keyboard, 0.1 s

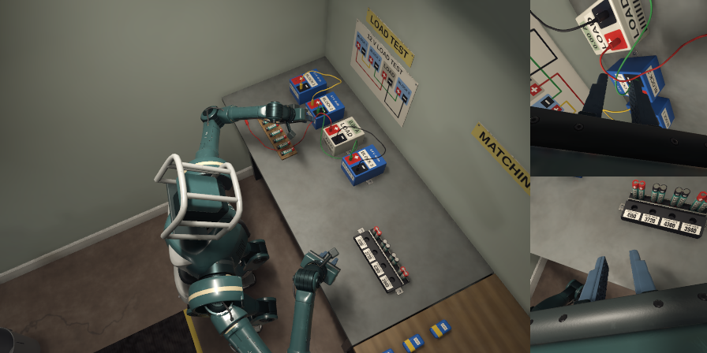R 106 1250 390, 39 75 53, 81 0 -59, 30. L 68 1265 984, 62 71 33, -78 53 33, 30. Base. Camera 1471, -8 87 49, 100 9 0

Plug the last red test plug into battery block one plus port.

L> a6 f4 w7 k5 q7 l2
